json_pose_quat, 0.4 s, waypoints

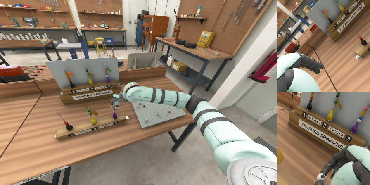R 546 -31 131, -6 43 -90, 99 14 0, 5, tips 15 24 91, 15 47 92, 6 36 56. L 308 402 318, 0 0 -100, -100 0 0, 81, tips 13 10 103, 18 -89 104, 3 -90 105. Base. Head -20 32. Camera 153 -29 550, 72 -29 -63, -34 -94 5
{"right": {"position": [0.546, -0.031, 0.131], "rotation": [0.169, -0.641, -0.735, -0.145], "gripper": 0.005, "thumb": [0.015, 0.024, 0.091], "index": [0.015, 0.047, 0.092], "middle": [0.006, 0.036, 0.056]}, "left": {"position": [0.308, 0.402, 0.318], "rotation": [0.001, 0.707, -0.707, 0.000], "gripper": 0.081, "thumb": [0.013, 0.010, 0.103], "index": [0.018, -0.089, 0.104], "middle": [0.003, -0.090, 0.105]}, "base": [0.000, 0.000, 0.000], "head": [-0.352, 0.551]}

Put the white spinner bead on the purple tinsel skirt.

{"right": {"position": [0.546, -0.031, 0.083], "gripper": 0.001, "thumb": [0.014, 0.026, 0.090], "index": [0.016, 0.044, 0.090]}}
